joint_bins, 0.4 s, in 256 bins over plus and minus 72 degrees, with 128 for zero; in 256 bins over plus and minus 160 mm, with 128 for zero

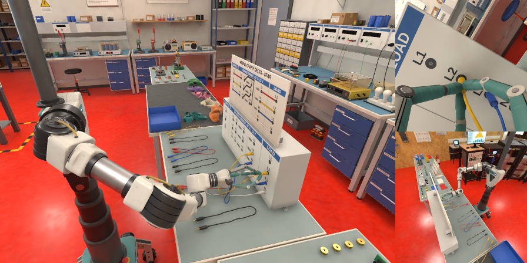R joints 71 42 -118 91 -36 -68 -48, 761 -191 967, 100 -5 -4, -4 1 -100, 2, tips 0 -4 199, 8 4 200, -8 4 200. Torso joints 393. Base. Camera 285 -882 1619, 24 85 -48, 96 -27 -1

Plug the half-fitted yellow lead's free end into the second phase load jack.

128 127 129 125 128 130 129 7 128 128 128 128 128 128 128 128 128 128 128 128 128
